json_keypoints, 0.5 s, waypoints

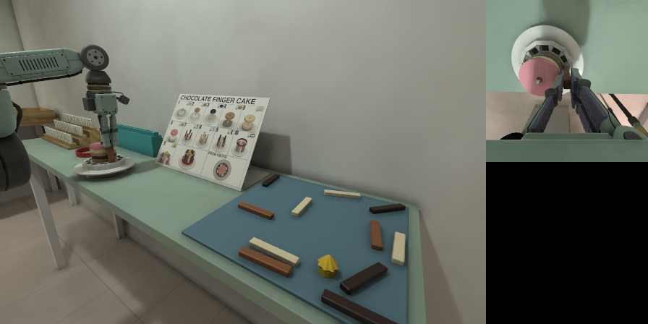R 603 188 122, 0 0 -100, -24 -97 0, 11. Base. Camera 82 -474 295, 89 33 -32, 35 -94 2
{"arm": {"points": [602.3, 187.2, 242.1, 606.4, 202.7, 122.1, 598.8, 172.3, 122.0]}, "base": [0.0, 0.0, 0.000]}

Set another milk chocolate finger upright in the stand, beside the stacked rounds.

{"arm": {"points": [603.0, 187.3, 242.3, 607.4, 207.6, 122.3, 597.9, 167.2, 122.3]}, "base": [0.0, 0.3, 0.000]}
